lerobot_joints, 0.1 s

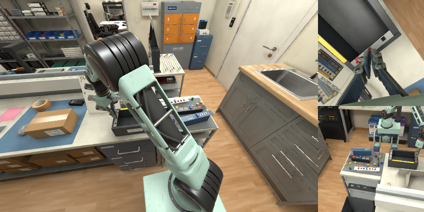R joints -40 37 -8 87 5 56 -29, 486 314 137, 1 0 -100, -87 49 -1, 4. Torso joints 398. Base. Camera -2 118 675, 67 -14 -72, -21 -98 0
{"j1.pos": -40.0, "j2.pos": 36.8, "j3.pos": -7.6, "j4.pos": 86.9, "j5.pos": 5.1, "j6.pos": 56.5, "j7.pos": -29.4, "grip.pos": 3, "t1.pos": 398.0, "forward.pos": 0.0, "left.pos": 0.0, "turn_left.pos": 0.0}

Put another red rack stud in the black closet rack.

{"j1.pos": -39.9, "j2.pos": 37.2, "j3.pos": -7.6, "j4.pos": 86.8, "j5.pos": 5.1, "j6.pos": 56.2, "j7.pos": -29.5, "grip.pos": 0, "t1.pos": 398.0, "forward.pos": -0.1, "left.pos": 0.1, "turn_left.pos": 0.0}
